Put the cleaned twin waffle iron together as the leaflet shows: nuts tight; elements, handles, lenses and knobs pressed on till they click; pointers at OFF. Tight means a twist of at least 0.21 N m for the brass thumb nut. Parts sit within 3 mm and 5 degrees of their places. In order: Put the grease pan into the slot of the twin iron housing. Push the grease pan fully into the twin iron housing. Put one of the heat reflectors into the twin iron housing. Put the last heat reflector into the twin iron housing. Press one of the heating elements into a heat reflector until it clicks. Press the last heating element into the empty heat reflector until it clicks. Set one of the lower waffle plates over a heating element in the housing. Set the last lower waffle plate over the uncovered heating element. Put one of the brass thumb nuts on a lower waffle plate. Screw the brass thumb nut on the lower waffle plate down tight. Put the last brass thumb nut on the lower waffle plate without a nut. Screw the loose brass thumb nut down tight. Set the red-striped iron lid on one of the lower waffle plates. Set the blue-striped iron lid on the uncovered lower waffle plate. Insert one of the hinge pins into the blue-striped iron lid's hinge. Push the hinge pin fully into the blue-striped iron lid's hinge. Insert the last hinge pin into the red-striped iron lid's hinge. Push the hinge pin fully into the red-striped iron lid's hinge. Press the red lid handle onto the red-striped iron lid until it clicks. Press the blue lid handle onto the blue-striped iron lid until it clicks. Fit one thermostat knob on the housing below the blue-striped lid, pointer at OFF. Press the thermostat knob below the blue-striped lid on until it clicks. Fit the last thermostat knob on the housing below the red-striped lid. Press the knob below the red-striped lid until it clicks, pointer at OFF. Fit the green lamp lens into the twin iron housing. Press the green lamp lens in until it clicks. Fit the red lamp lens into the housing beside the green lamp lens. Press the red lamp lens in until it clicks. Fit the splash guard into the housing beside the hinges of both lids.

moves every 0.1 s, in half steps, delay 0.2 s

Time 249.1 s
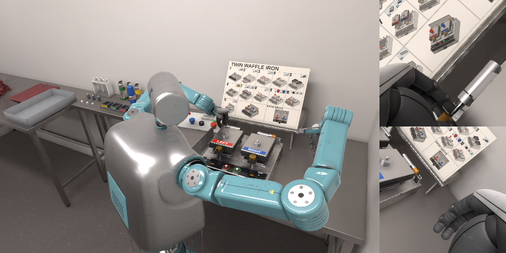C533 R595653437500600500528500596034t515522625i523571626m506571625e553627357 L525689546507599507438510423011t514466624i523441625m506439626e451637571

Lt500501500i500498500m500498500
Lt500502500i500498500m500498500
Lt500504500i500496500m500496500
Lt501506500i500495500
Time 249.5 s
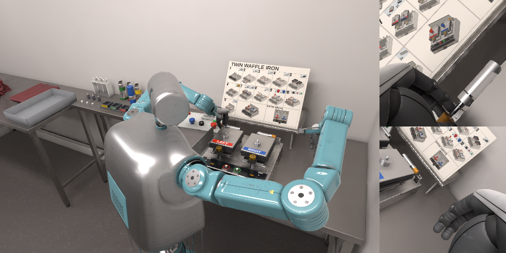C533 R595653437500600500528500596034t515522625i523571626m506571625e553627357 L525689546507599507438510423014t514468624i524440625m506437626e451637571

Lt501504500
Li500497500
hold
L496500501
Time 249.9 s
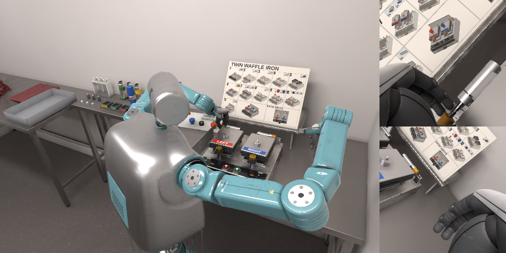C533 R595653437500600500528500596034t515522625i523571626m506571625e553627357 L525689546507599507438510423024t515473624i524434625m506433626e451637571

L493500505e494494500
L491500506
L490500506
L489500504
